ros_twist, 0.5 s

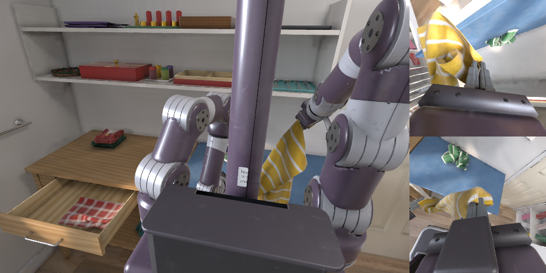R 422 -183 1257, 77 1 -64, 38 -81 44, 5. L 432 43 966, 84 -33 -43, 51 76 40, 6. Base. Camera -353 -7 1537, 88 20 -42, 23 -97 1

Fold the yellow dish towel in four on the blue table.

right_twist: {linear: {x: 0.001, y: -0.031, z: -0.073}, angular: {x: -0.09, y: 0.01, z: 0.01}}
right_gripper: {position: 0.003}
left_twist: {linear: {x: -0.003, y: 0.050, z: 0.134}, angular: {x: 0.44, y: 0.05, z: -0.10}}
left_gripper: {position: 0.007}
cmd_vel: {linear: {x: 0.000, y: 0.000}, angular: {z: 0.000}}
